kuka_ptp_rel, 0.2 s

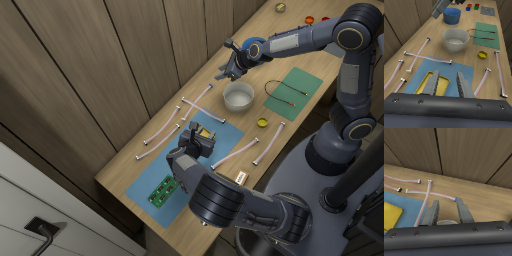R joints -45 26 -44 113 41 10 126, 545 -142 147, 64 19 -74, 31 -95 3, 36. L joints 13 22 8 118 52 42 54, 433 84 124, 21 -80 -57, -97 -24 -3, 36. Torso joints 464. Base. Camera 57 481 1108, 38 -33 -86, -77 -63 -9

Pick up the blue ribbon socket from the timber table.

R: PTP_REL {A1 -7.17, A2 8.62, A3 -10.39, A4 -3.69, A5 0.22, A6 6.01, A7 10.82}
L: PTP_REL {A1 -4.36, A2 5.31, A3 0.02, A4 -3.40, A5 -3.48, A6 -1.58, A7 3.21}
